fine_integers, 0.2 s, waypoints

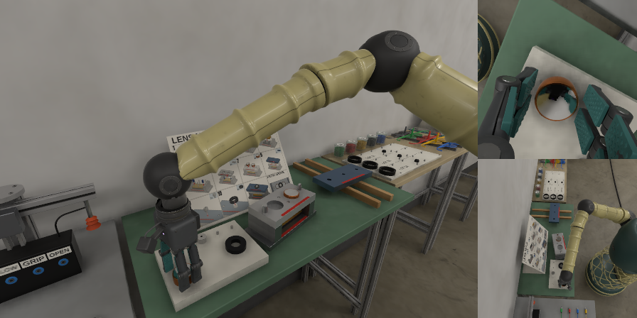R 654 291 53, 0 1 -100, 99 13 0, 56. Camera 264 410 475, 75 -54 -38, -59 -81 -2
65369,29099,5300,-20760,-23550,-88,5561

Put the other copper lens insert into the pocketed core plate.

65352,29099,5277,-20755,-23571,-75,3472
